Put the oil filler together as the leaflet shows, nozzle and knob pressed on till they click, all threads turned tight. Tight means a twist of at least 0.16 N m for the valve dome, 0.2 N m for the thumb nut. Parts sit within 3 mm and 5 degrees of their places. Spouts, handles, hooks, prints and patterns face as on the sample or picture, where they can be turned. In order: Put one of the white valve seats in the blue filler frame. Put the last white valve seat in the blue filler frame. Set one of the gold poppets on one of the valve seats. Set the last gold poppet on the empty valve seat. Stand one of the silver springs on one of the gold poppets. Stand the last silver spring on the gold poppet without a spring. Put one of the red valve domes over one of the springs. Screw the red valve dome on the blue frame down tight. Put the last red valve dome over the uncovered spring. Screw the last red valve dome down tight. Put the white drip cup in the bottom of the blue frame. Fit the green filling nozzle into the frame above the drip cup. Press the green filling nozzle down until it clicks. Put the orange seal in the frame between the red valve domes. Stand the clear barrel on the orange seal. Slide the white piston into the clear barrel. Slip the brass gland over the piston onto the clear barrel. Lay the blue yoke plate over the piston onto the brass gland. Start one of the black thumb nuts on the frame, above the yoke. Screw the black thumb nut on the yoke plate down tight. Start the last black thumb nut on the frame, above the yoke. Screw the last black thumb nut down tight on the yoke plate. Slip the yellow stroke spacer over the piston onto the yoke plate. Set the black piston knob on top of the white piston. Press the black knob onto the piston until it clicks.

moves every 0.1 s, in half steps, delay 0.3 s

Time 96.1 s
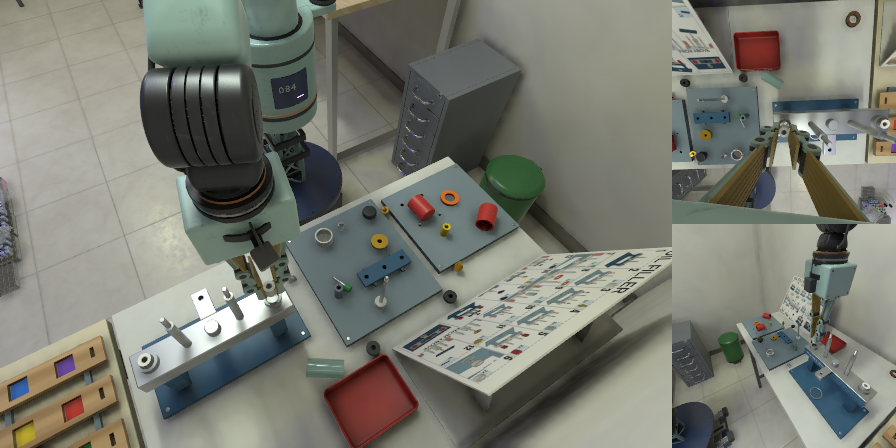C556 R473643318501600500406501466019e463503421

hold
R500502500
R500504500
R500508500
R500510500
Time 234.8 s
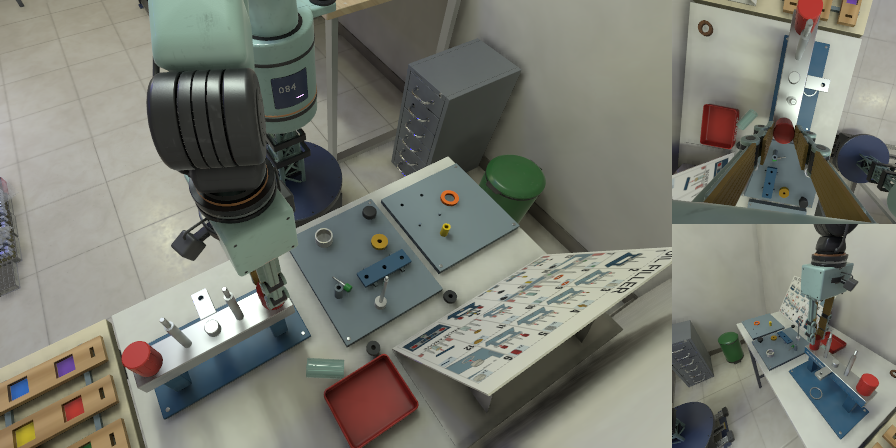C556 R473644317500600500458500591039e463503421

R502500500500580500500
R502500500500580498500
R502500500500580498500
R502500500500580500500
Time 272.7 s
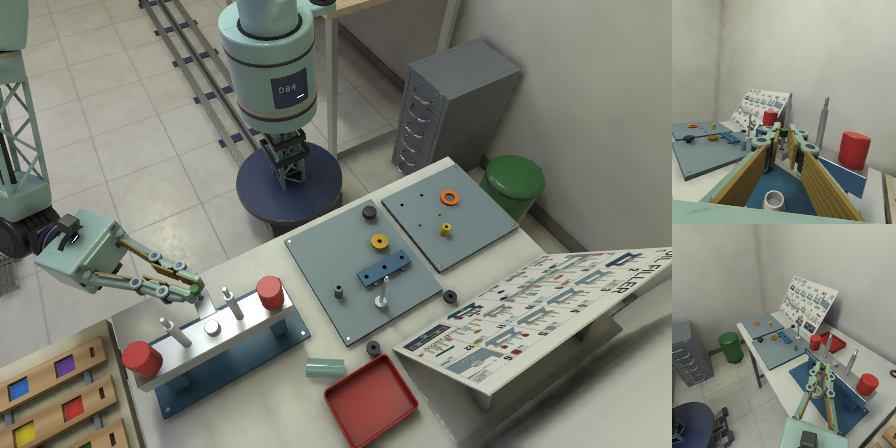C556 R437652320594500466466500406015e385552404

hold
R500510500
hold
hold
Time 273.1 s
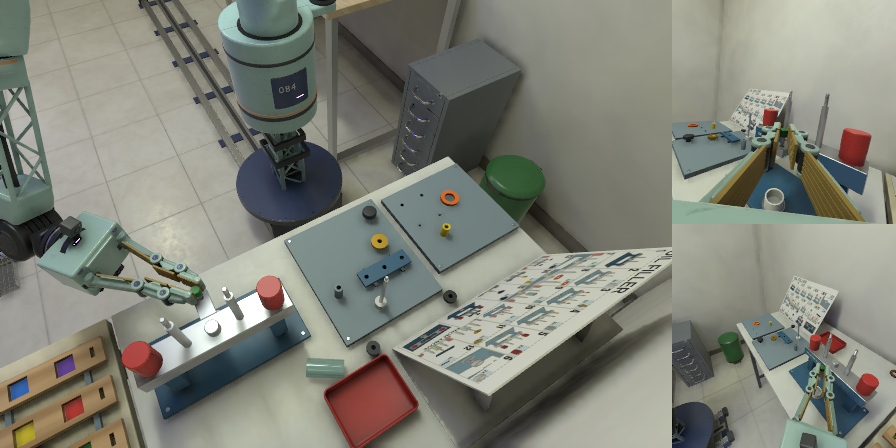C556 R437653320594499466466500406015e385553404

R500500500500500500500
hold
hold
hold
R500500500500500500511
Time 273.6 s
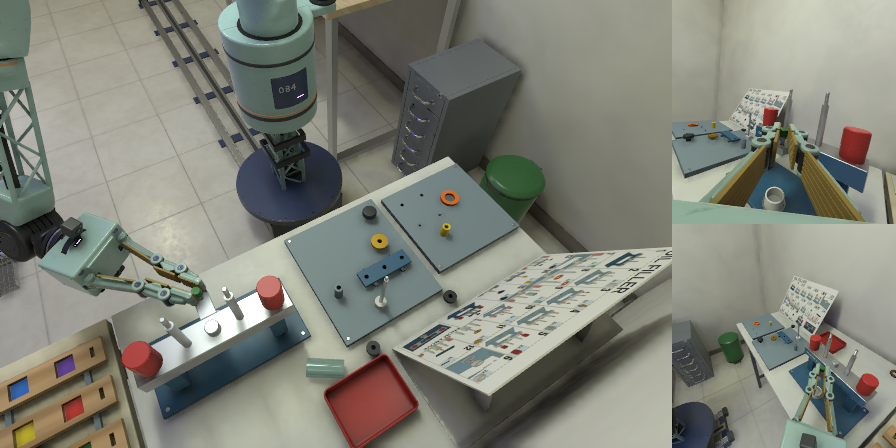C556 R437654320594499466466500406015e385554404

hold
hold
hold
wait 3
R496502501
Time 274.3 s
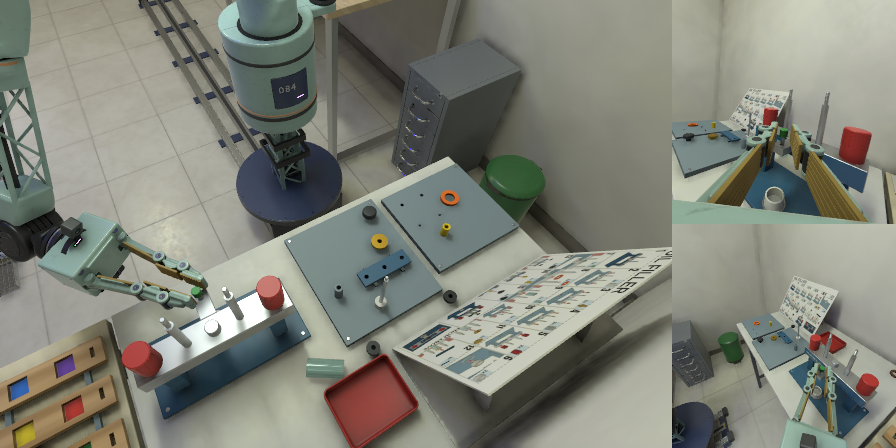C556 R437654320594499466466500406026e385554404

R489504505502500502500
R481502507503500506500
R479498509503500510500
R483492506506500517500
R490486503509498525500
R495482503512498532500
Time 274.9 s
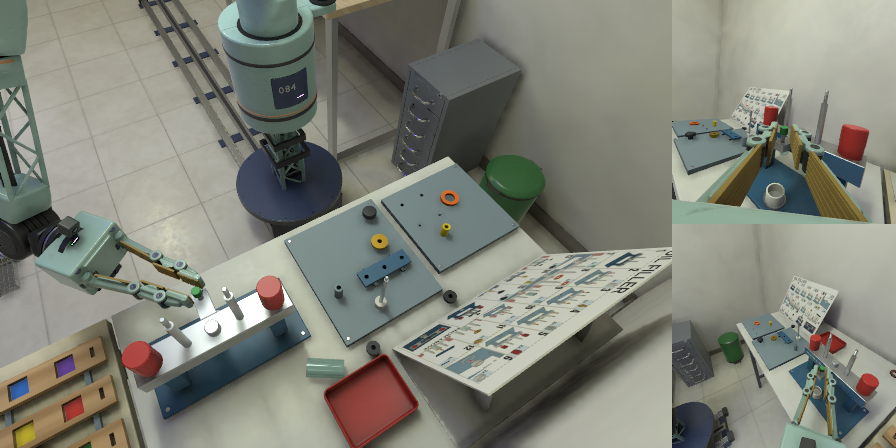C556 R434654321594502466466500406026e383551406

R500482500513500536500
R504484499513500538500
R506484497515500538500
R505486497515500538500
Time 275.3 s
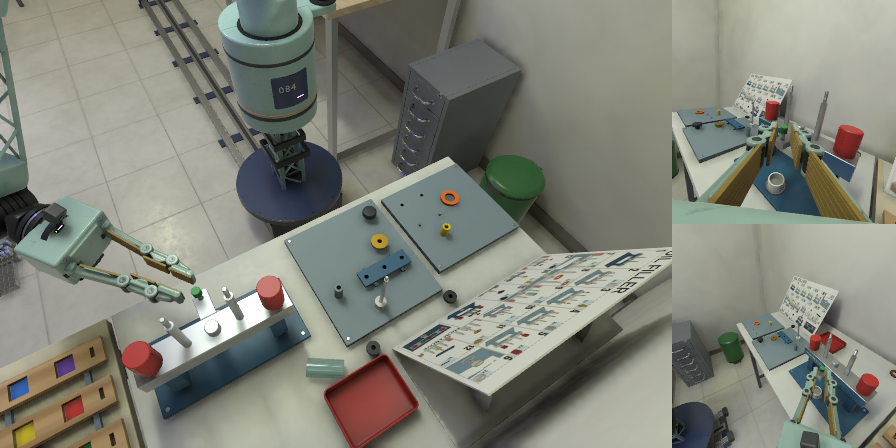C556 R432651322592521467466500406026e387535413

R508486499513498538500
R508488497513500538500
R508490497513500538500
R508490497513500538500
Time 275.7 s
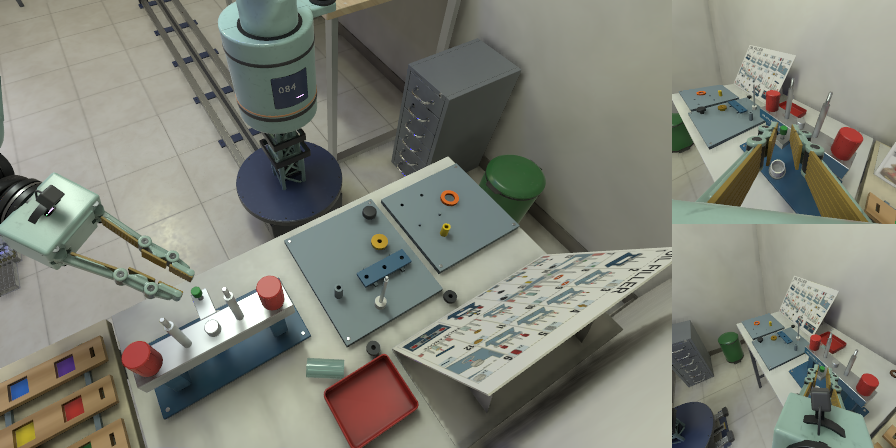C556 R433648321584545470466500406026e395522418

R506490497515500538500
R508490497515500538500
R510490497513500538500
R510492497513500538500
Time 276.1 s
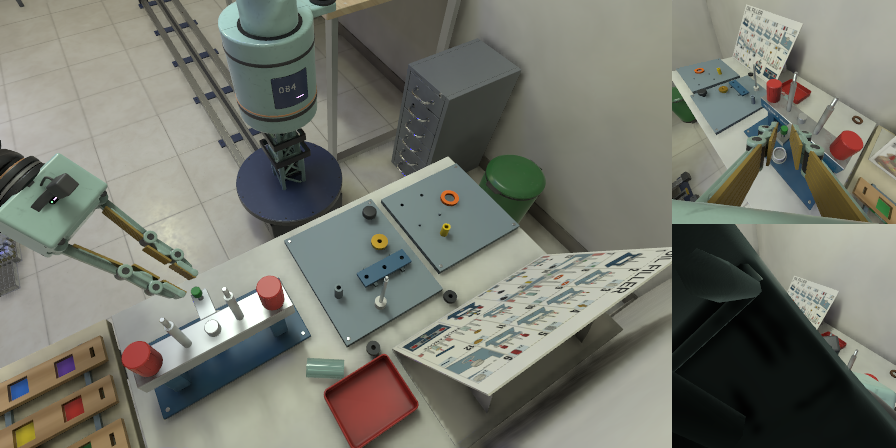C556 R435646321566571476466500406026e411507424

R510490497513500538500
R513494496513500538500
R515494496515500538500
R515496496513500536500
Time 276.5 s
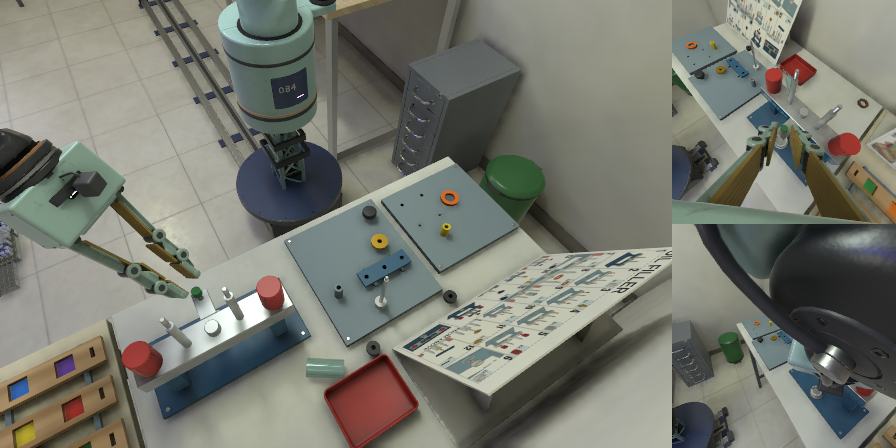C556 R436644320545588484466500406026e424500427

R515498496511500534500
R512504498510500530500
R512510498511500526500
R506514499509500519500
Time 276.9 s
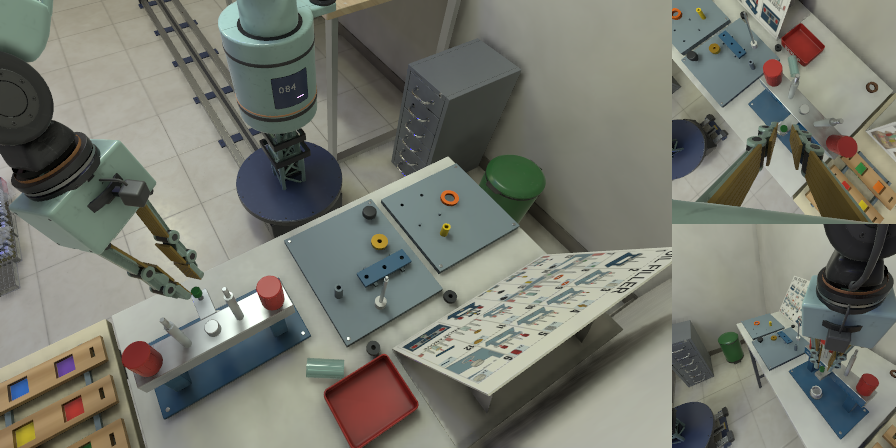C556 R439642319524597491466500406026e434499426

R504514499506500515500
R500512500503500510500
R500510502501500506500
R500506502
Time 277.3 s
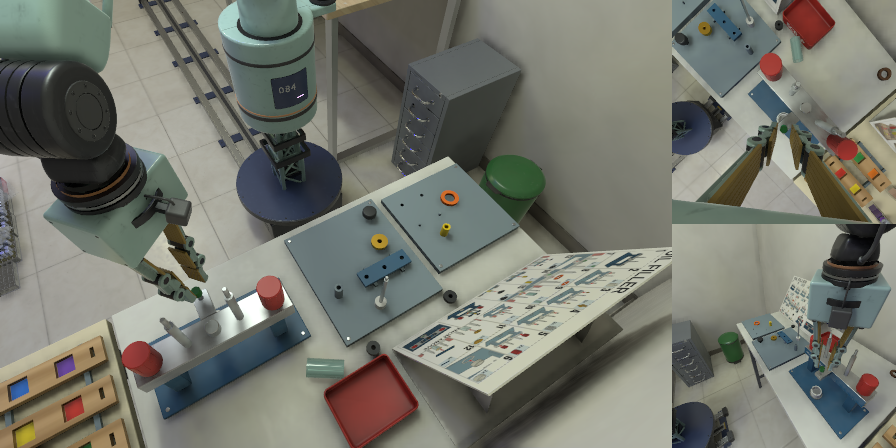C556 R441644318504600499466500406026e445502422

hold
hold
hold
R500500500500500500474
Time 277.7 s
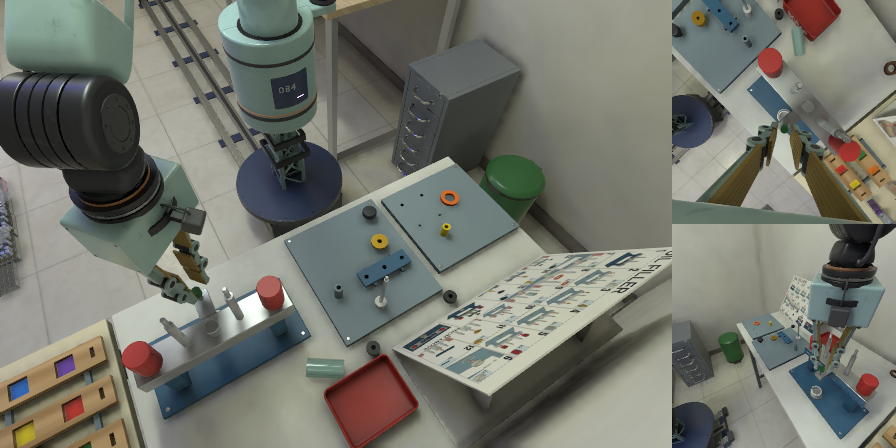C556 R441645318500600500466500406026e446503421

hold
hold
hold
hold
hold
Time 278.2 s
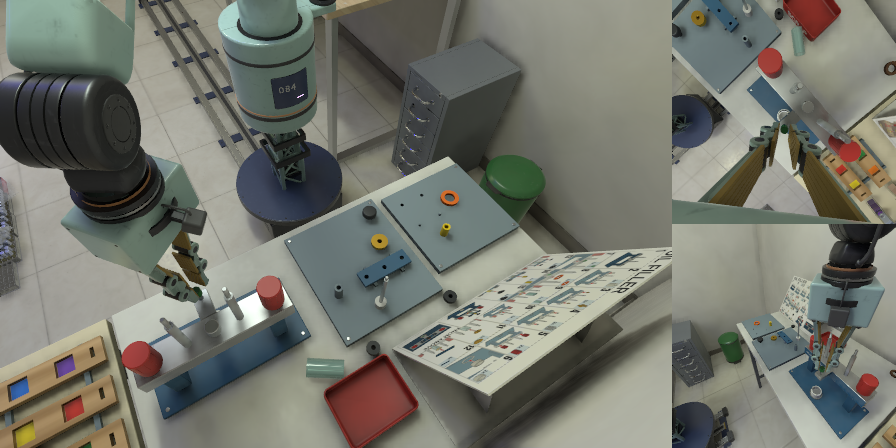C556 R441645318500600500466500406006e446503421

R500502500
R500508500
R500512500
R500512500
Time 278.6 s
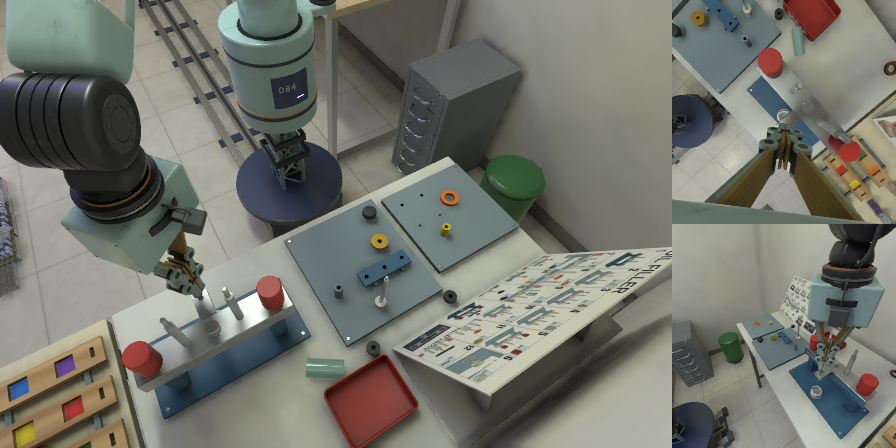C556 R441646318500600500466500406000e446503421

R500510500
R500514500
R500518500
R500520500
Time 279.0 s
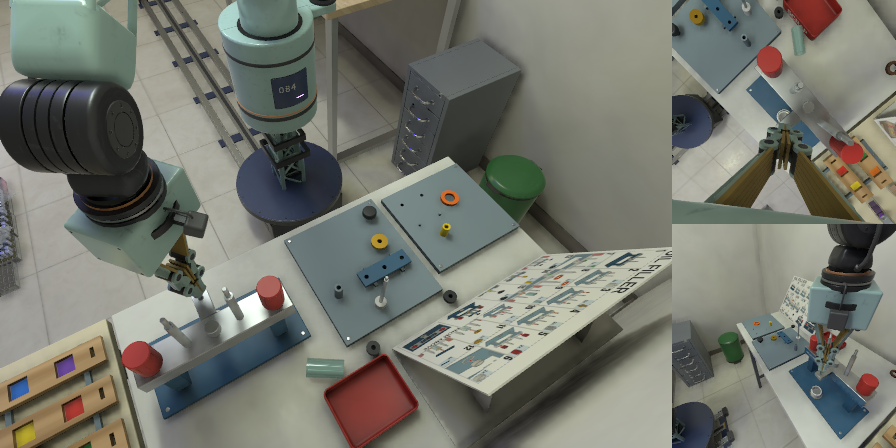C556 R441647318500600500466500406000e446503421

R500524500
R500528502
R500532502
R500536500
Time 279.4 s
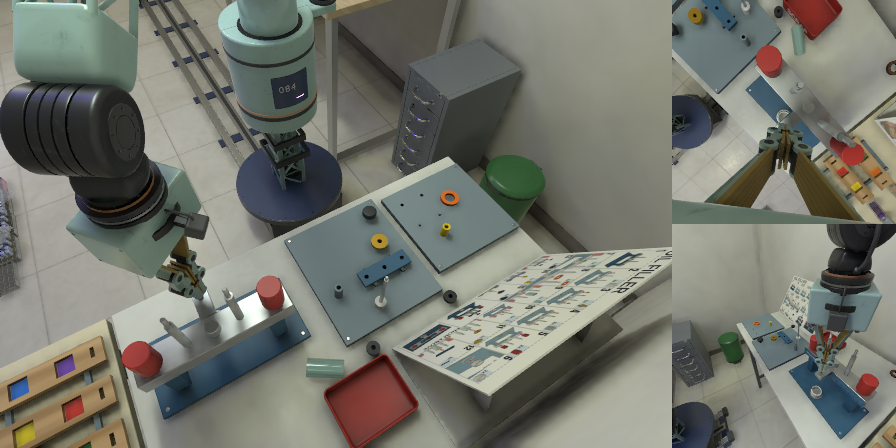C556 R441648318500600500466500406000e446504420

R500540500
R500534500
R500530502
R500532502
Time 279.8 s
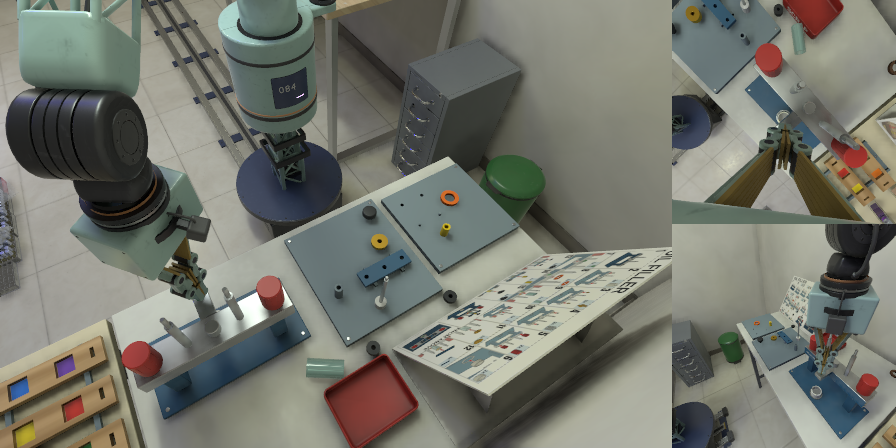C556 R441650318500600500466500406000e446504420

R500536500
R500540500
R501504496500500500500
R500504498500500500500
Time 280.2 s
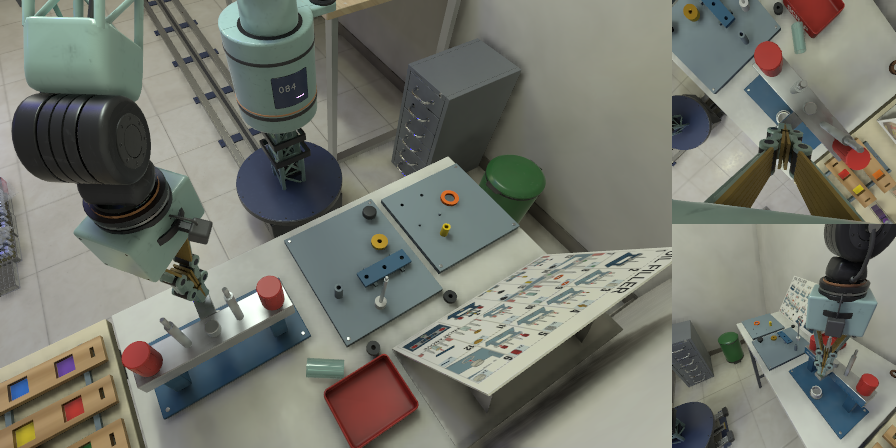C556 R441651318500600499466499406000e446505419

R500504502
hold
hold
hold
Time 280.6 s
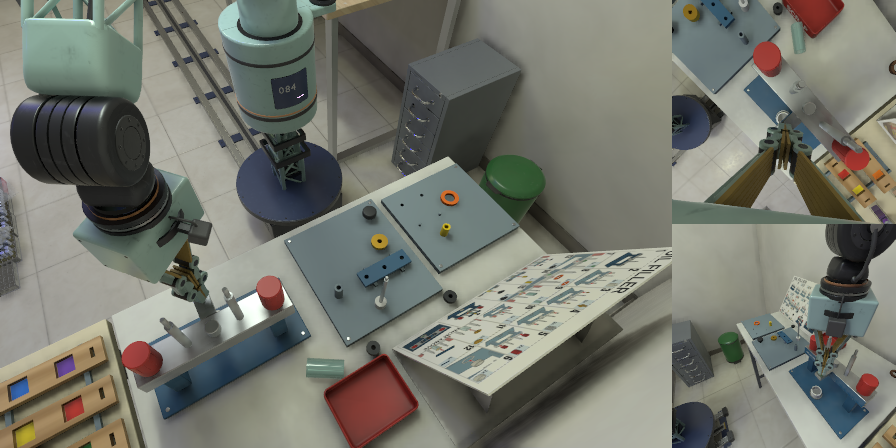C556 R441651318500600499466500406000e446505419

R500502502
R499496504502500500500
R499490504
R500490500
R500494500
hold
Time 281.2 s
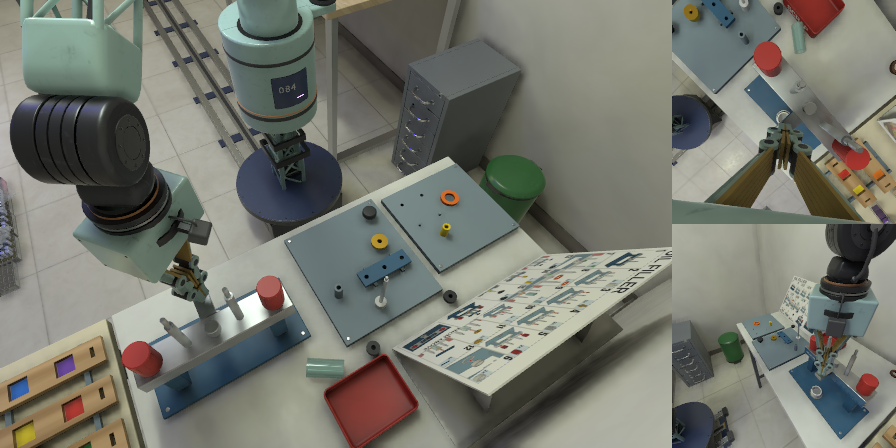C556 R441651318500600500466500406000e446505419

hold
R500494500500500500540
R500488502500500500540
R503478510500500500540
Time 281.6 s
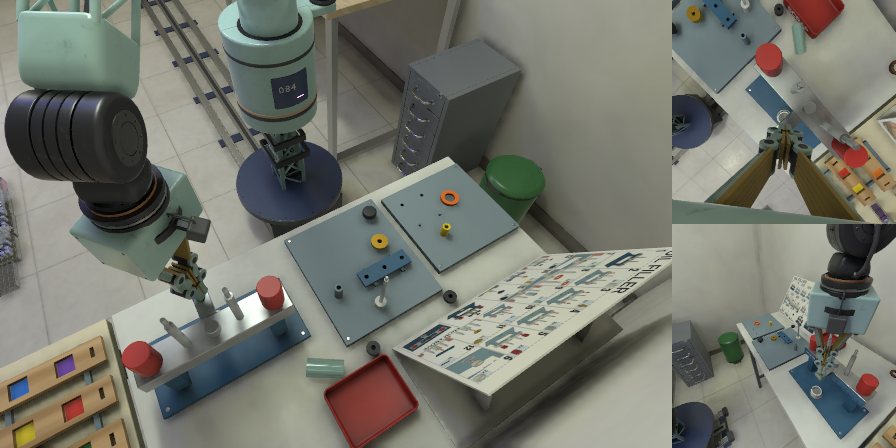C556 R441650318500600500466500406000e446504420

R509474521500500500540
R523474536500500500540
R539480550
R556488562
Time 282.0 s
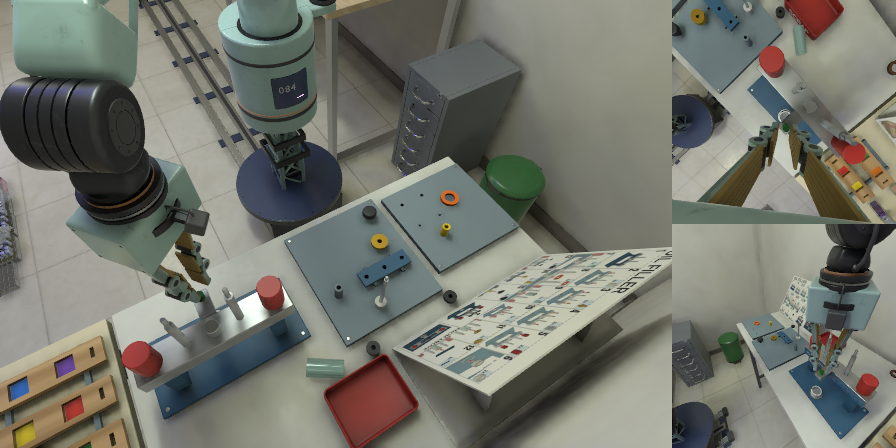C556 R442646320500600500466500406029e446503421

R569494568
R577500569
R581504568
R584506564
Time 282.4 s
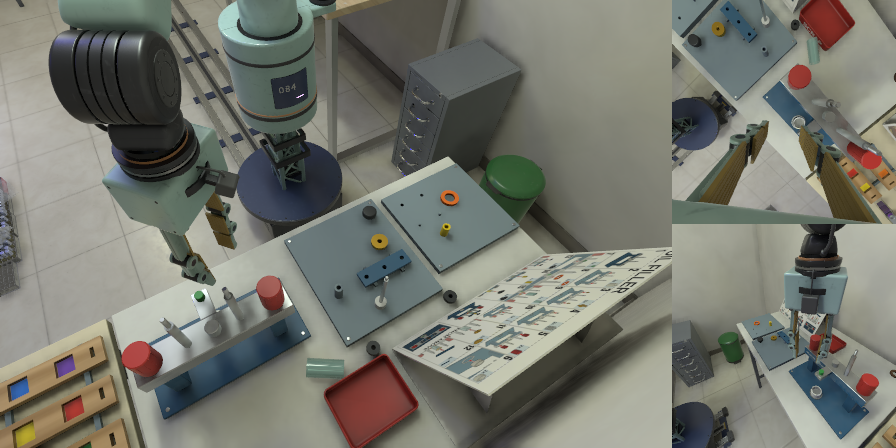C556 R451643332500600499466499406062e450494430

R586510562
R588512563
R588512561
R589514559
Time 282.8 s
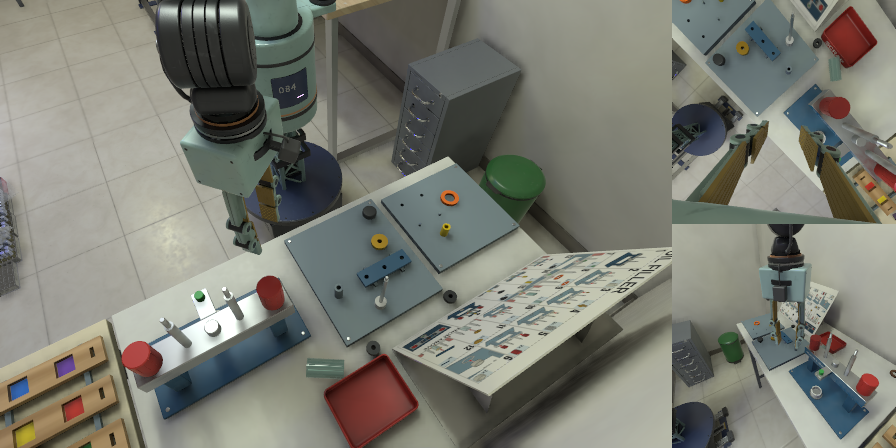C556 R472644348499600499466498406062e462485441

R587516557
R589518555
R589518555
R590520553502500498500
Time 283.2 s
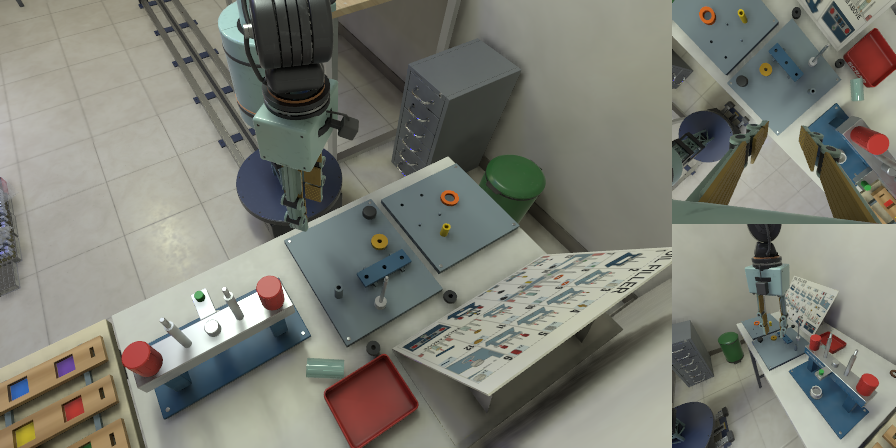C556 R489647360499600499466499406062e470483446

R590522553
R592522551
R592522549
R594524547
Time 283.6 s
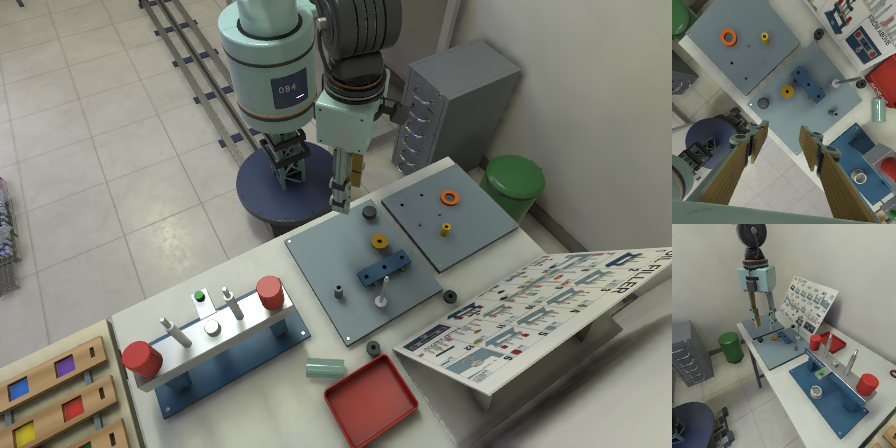C556 R512651374498600499466498406062e484482451

R595526545
R595528545
R593530543
R593532539
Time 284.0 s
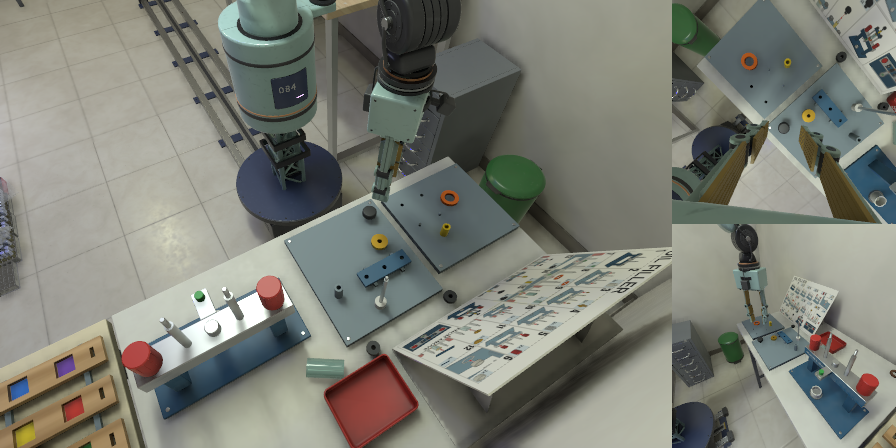C556 R529656383498600499466498406062e494483454

R594534535
R591536531
R584538524
R569538514
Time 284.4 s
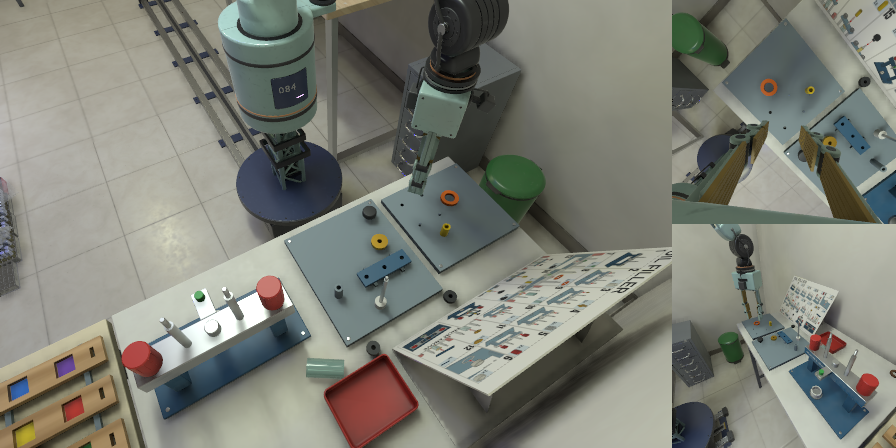C556 R553663394498600499466499406062e511488456

R556538506
R536538499
R519536497
R507526495
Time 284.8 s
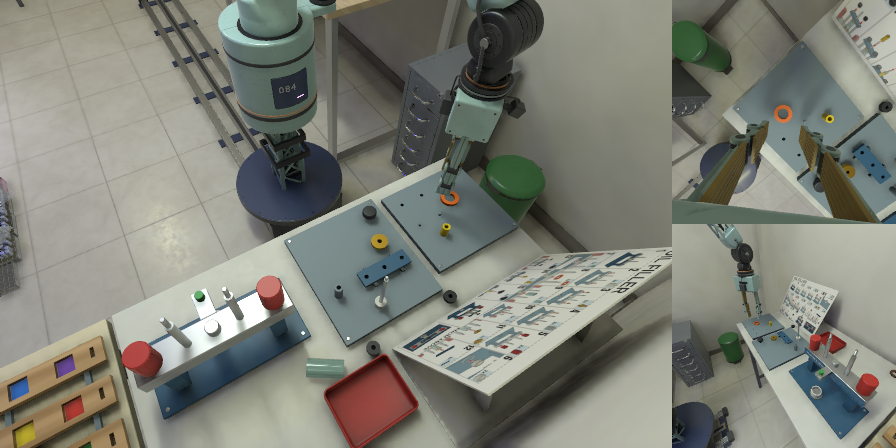C556 R568671397498600500466499406062e522495455

R503516496
hold
hold
R498500500
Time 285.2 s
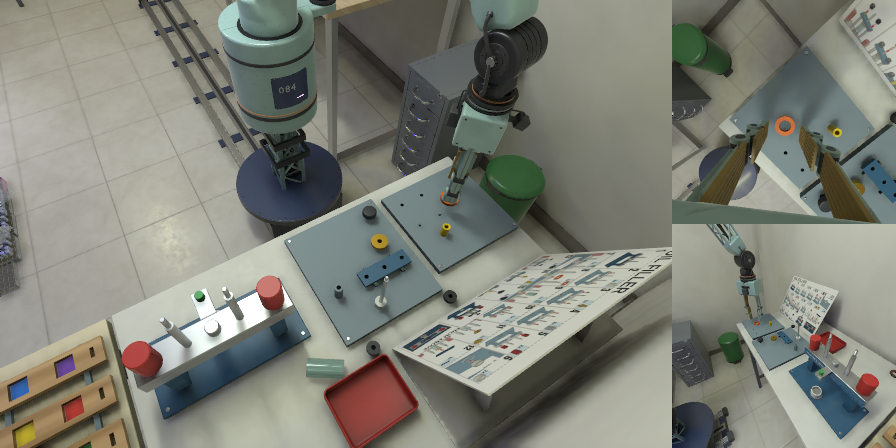C556 R571677397499600500466500406062e525499452

hold
hold
hold
R502506498
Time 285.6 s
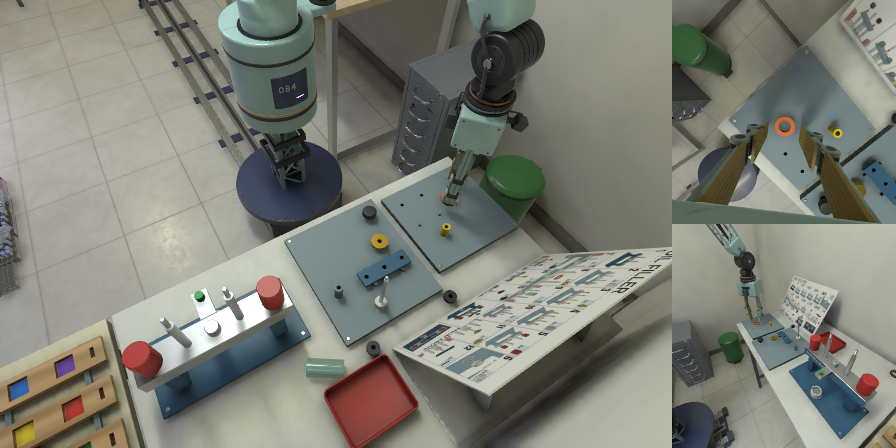C556 R570678397500600500466500406062e525499451

R503514496
R503524496
R500526498
R500522500
R500514500
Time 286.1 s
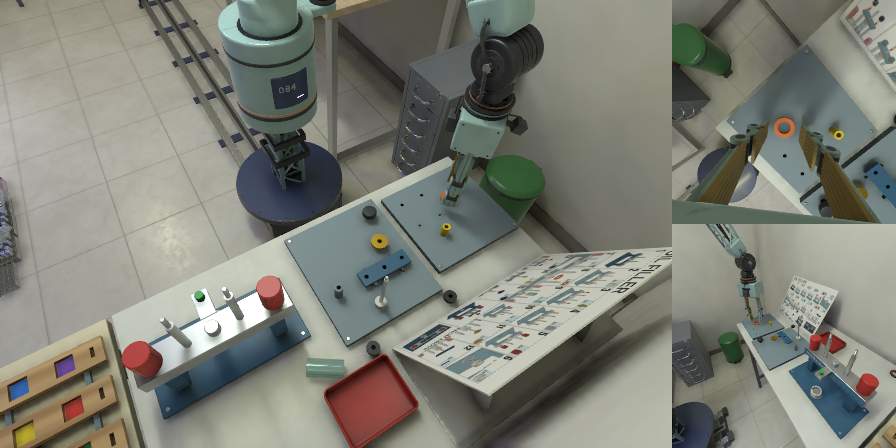C556 R571681396500600500466500406062e526501450

R500506500
R500502500
hold
hold
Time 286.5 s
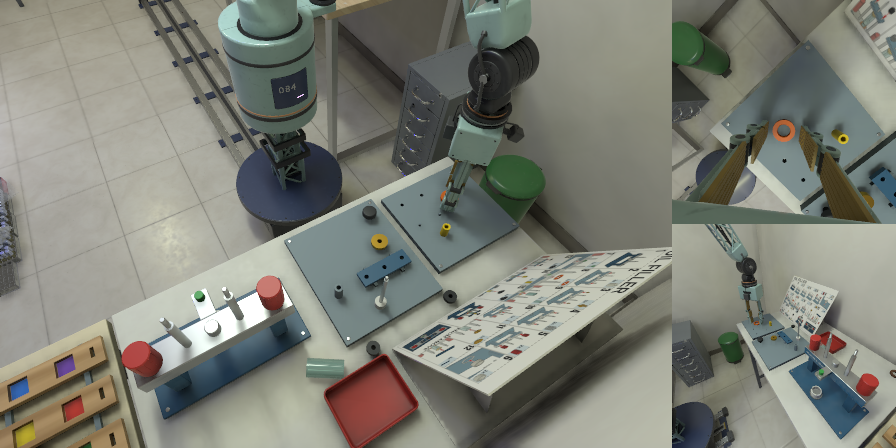C556 R571684396500600500466500406062e528503448

R500500500500500500476
hold
hold
hold
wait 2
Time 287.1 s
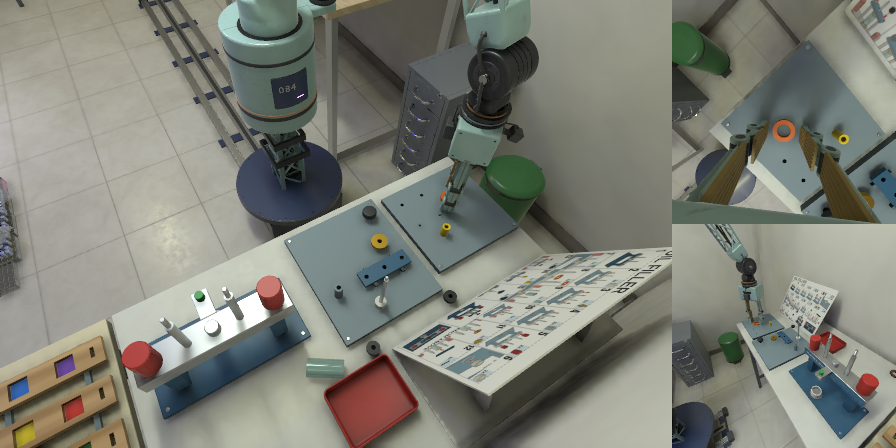C556 R571684396500600500466500406052e528503448

R500496500
R500490500500500500494
R498480498
R493466495
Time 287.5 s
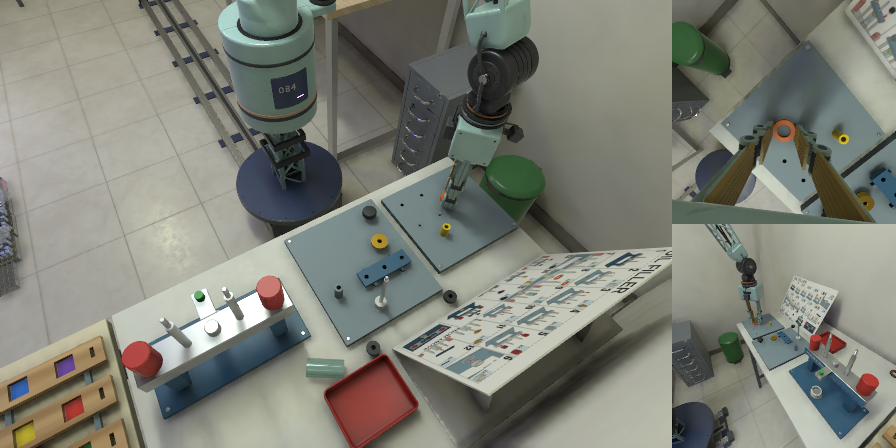C556 R571684396500600500466500406042e528503448

R482452487502498500500
R469440476
R456434466
R445432458
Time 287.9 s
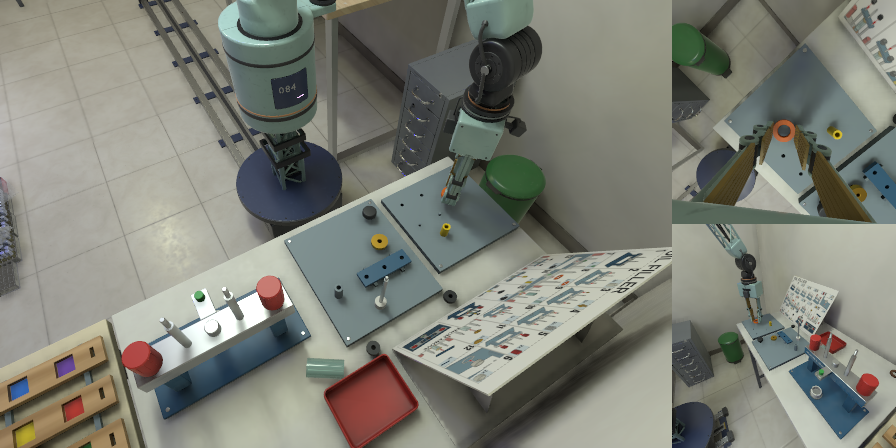C556 R569677395500600500466500406042e524499451

R436430451500498502500
R432432448
R432436448499498504500
R431436446499496504500
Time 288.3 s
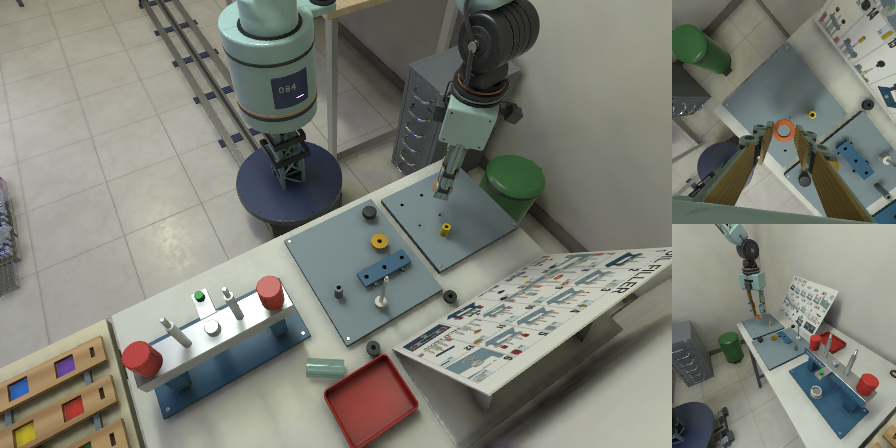C556 R557662386501600500467501405042e511491452

R431440446500496502500
R429440444
R429442444500498502500
R427444443499496504500
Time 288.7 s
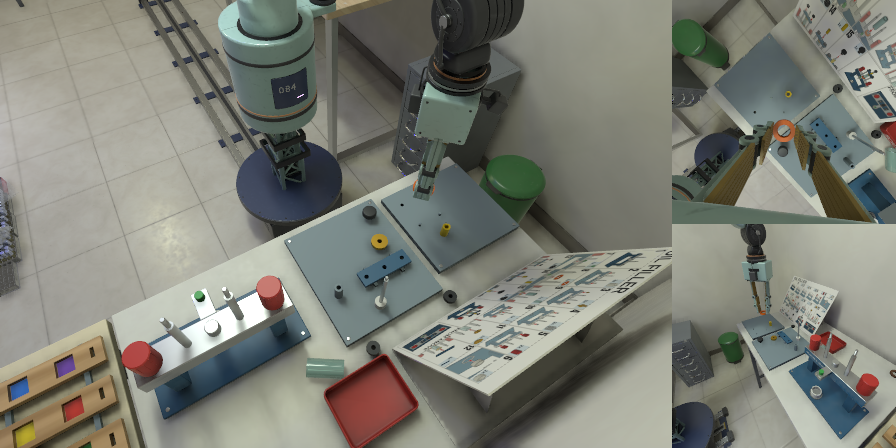C556 R544649376501600500469501405042e502487452

R427446443499496504500
R427446443
R425450443498496502500
R423452441
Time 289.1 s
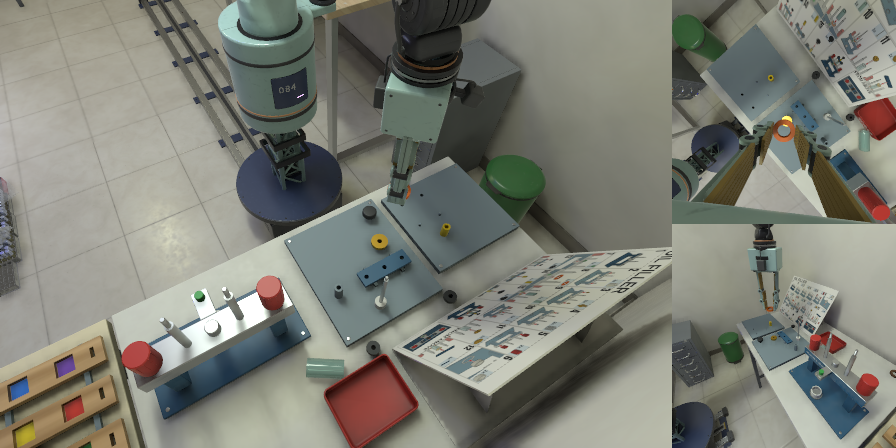C556 R526634362501600501472501404042e488483451

R423454441497496504500
R424456439499496504500
R422458439
R420462438498498502500
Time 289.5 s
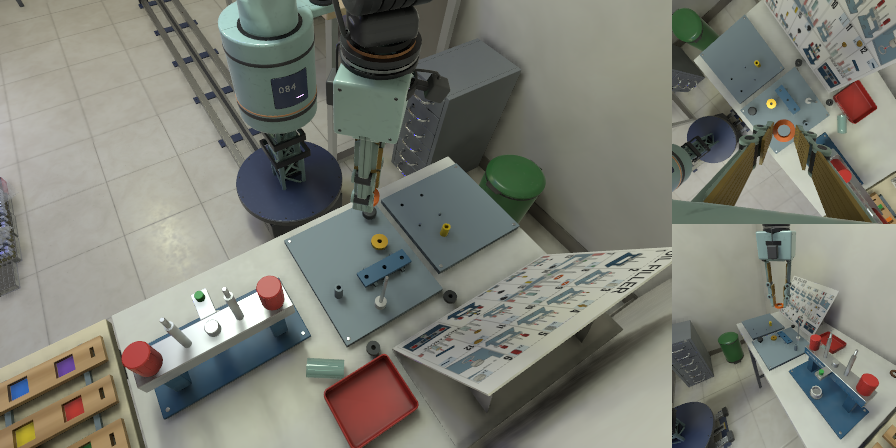C556 R509623349501600501475501403042e479483448

R420464438498496502500
R420468436498496502500
R418476436
R416482436498496502500
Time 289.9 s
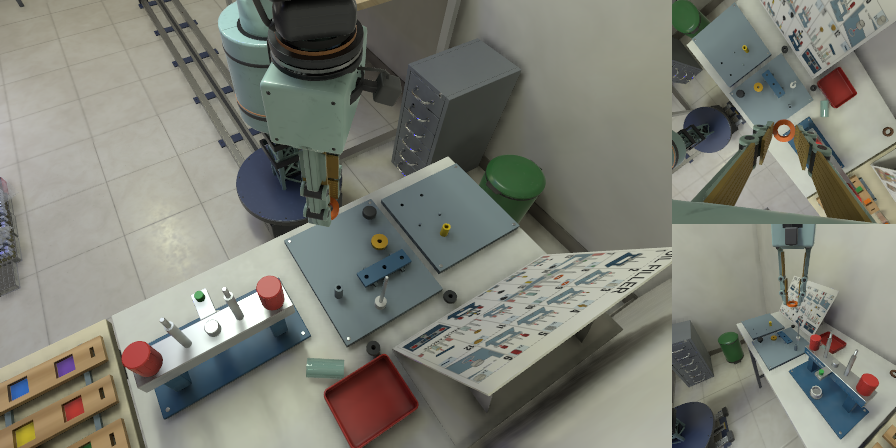C556 R492614336501600501477501403042e470485442

R416488434
R415500432497498504500
R418516436497498504500
R427532441498498502500
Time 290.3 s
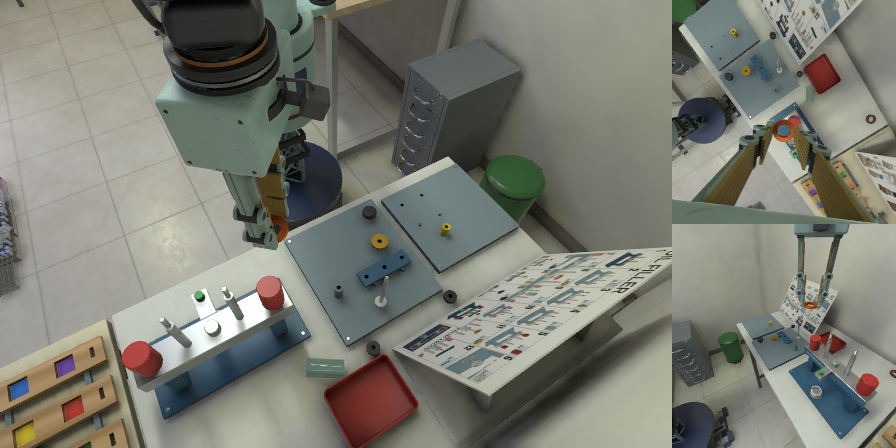C556 R475609323501600501480501402042e464489436

R438550451498498502500
R449566459
R464580469495498503500
R476588481
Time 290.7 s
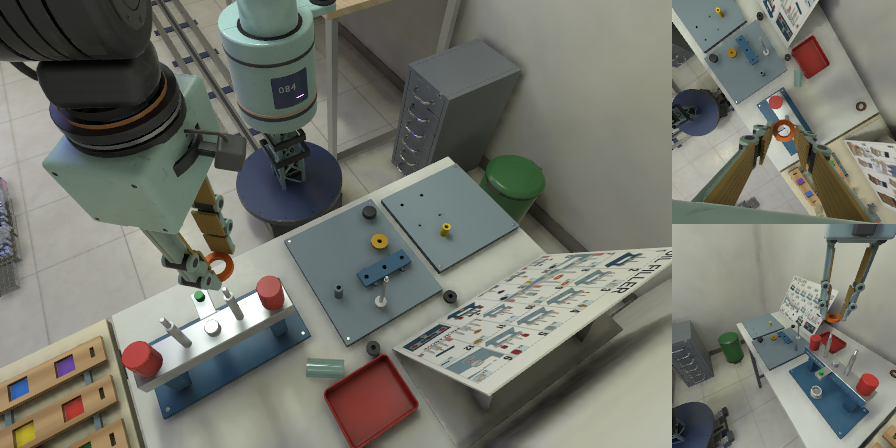C556 R457615309501600502481502402042e454502422

R487588490
R495578495498498500500
R500564498
R500550500
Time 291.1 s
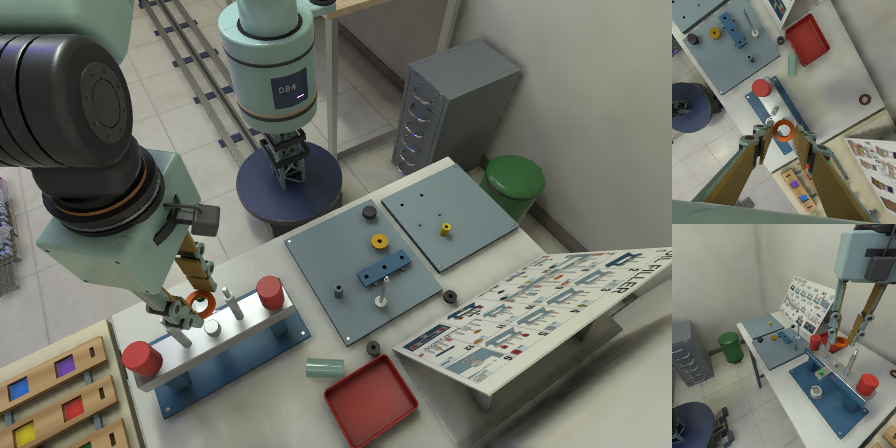C556 R450633304500600501482501402042e451510415

R502534500
R502522502
R502514500
hold
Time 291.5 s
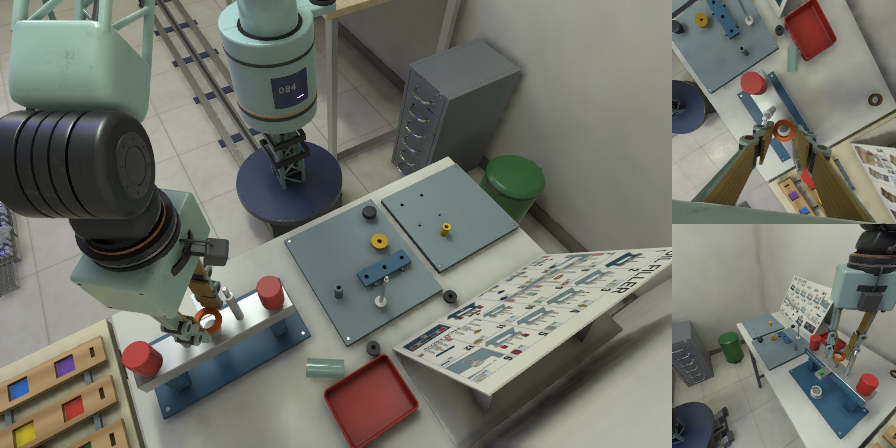C556 R450644304500600501483501401042e451513412

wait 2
R498502500
R496506501
R496510501
R498510502
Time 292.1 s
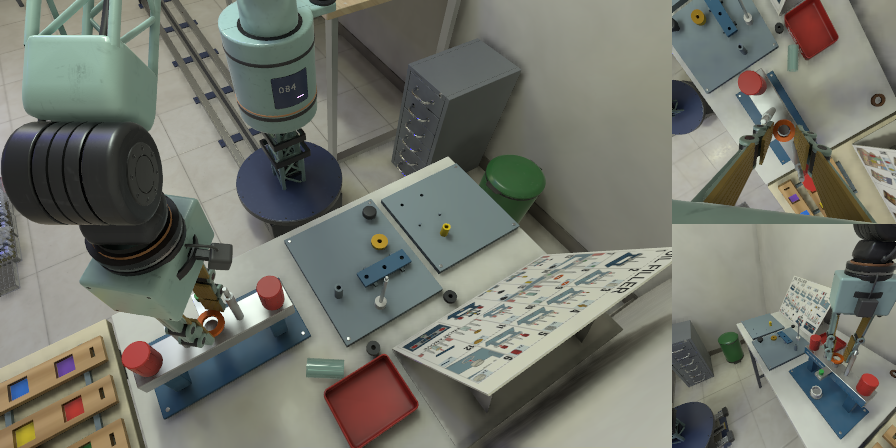C556 R450646304500600500483500401042e451514412

R500512500
R500512500500500502500
R500512500
R500510500
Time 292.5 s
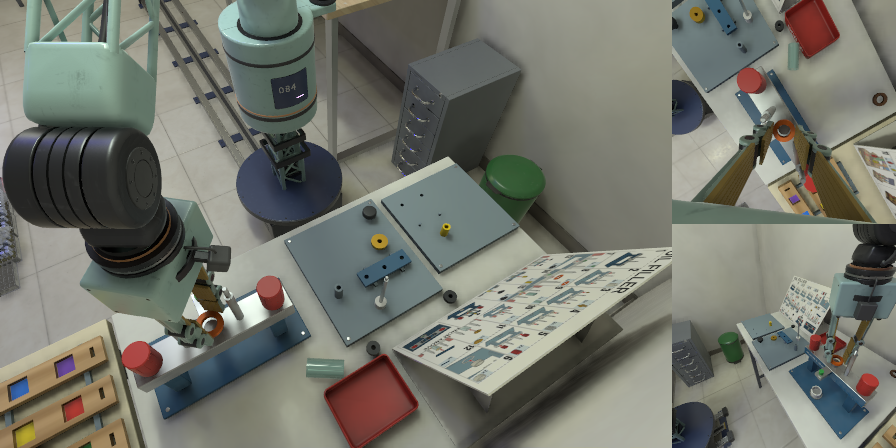C556 R449648304500600500483500401042e450514411

R500512500
R500514500
R500514500
R500514500
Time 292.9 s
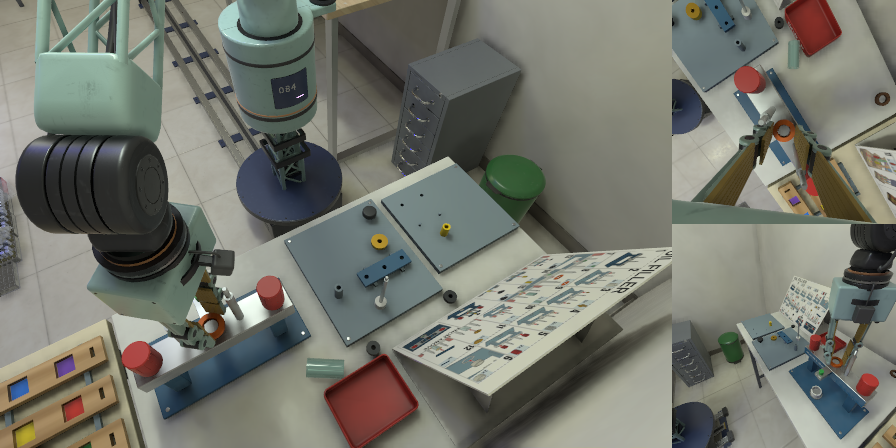C556 R449650304499600500483500401042e451515411

R500514500
hold
hold
hold
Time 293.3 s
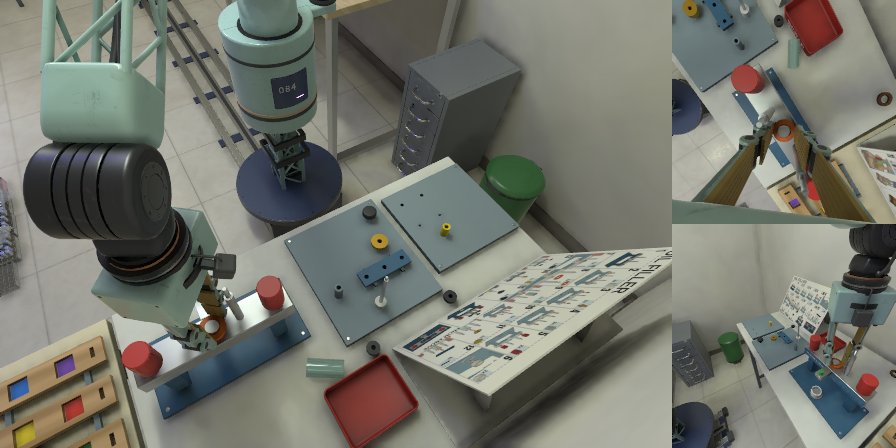C556 R449652304499600500483500401042e451516410

R498504500500500500512
hold
R500502500
hold
